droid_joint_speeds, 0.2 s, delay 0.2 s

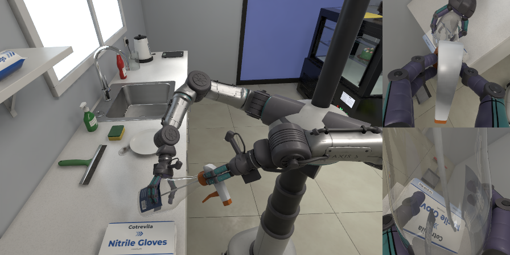R joints 124 44 40 85 -13 -19 -17, 493 -173 221, 64 57 -52, 72 -20 66, 40, tips 0 -26 95, 8 24 97, -8 25 97. L joints 132 12 62 76 -36 -36 45, 421 -68 335, 38 -67 -63, -91 -14 -40, 17, tips 0 15 97, 8 -14 97, -8 -14 97. Torso joints 418. Camera 667 133 698, -56 -58 -59, -70 71 -5

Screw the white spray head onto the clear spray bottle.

[-0.01, 0.00, 0.00, 0.01, 0.00, 0.01, -0.01, 0.70, 0.000, 0.000, 0.000, 0.000, 0.000, 0.000, 0.000, 0.000, 0.000, -0.05, -0.06, 0.02, -0.04, -0.10, 0.03, 0.60, 0.97, 0.000, 0.000, 0.000, 0.000, 0.000, 0.000, 0.000, 0.000, 0.000, 0.003]
